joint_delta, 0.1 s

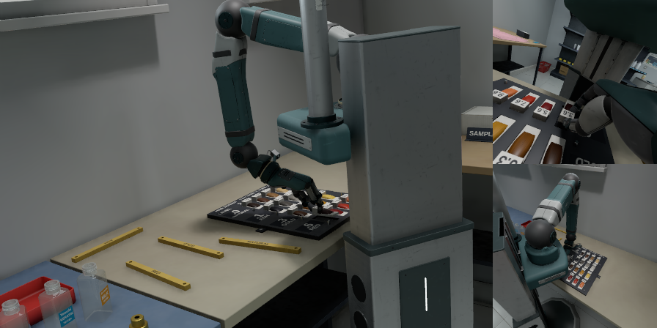R joints -43 63 120 53 -154, 193 86 45, -8 -44 -89, -90 -36 26, 6, tips 16 32 124, 16 62 125, 6 45 65. Torso joints 799. Base. Camera -1137 708 582, 92 -31 -26, -34 -93 -11

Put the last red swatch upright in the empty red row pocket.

R515498506488451494t499505499i501495499m500500500 B500500500
